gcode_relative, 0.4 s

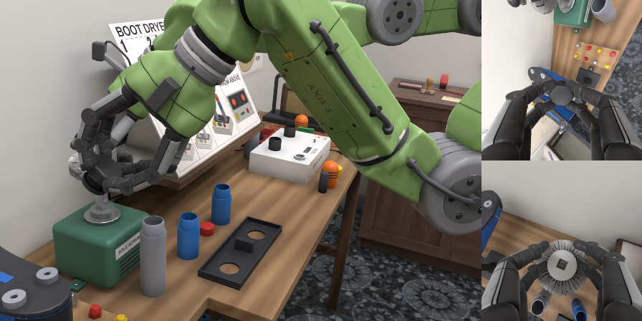R 681 235 227, 58 22 -78, 35 -94 0, 36, tips 18 -26 147, 18 26 146, -18 29 147, -18 -29 147. L 528 404 283, 59 17 -79, -79 -8 -61, 14, tips 19 14 146, 18 -16 146, -18 -16 146, -18 15 146. Base. Camera 239 798 492, 30 -88 -38, -93 -35 7

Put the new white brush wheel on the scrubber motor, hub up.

T1 G91 G1 X2.1 Y0.7 Z-5.6 A-0.3 B-0.5 C0.4 S36.0
T1 M100 (middle) 0.0 -1.0 0.0
T1 M100 (ring) 0.0 2.0 -1.0
T2 G91 G1 X-0.4 Y-0.2 Z0.3 A0.0 B0.0 C0.0 S0.0
T2 M100 (index) 0.0 0.1 0.9
